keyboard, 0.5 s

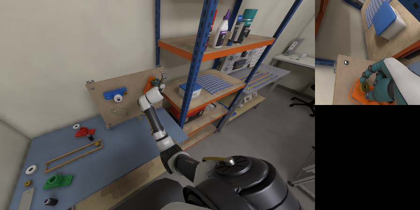R -22 363 648, -49 0 87, 76 50 43, 1, tips 1 36 125, 28 59 125, 7 44 73, -9 40 66, -21 40 60. Base. Head -30 42. Camera 1544, 0 67 74, 100 0 0

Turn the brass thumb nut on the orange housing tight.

> x1 thumb 6 -3 0 index -5 3 0
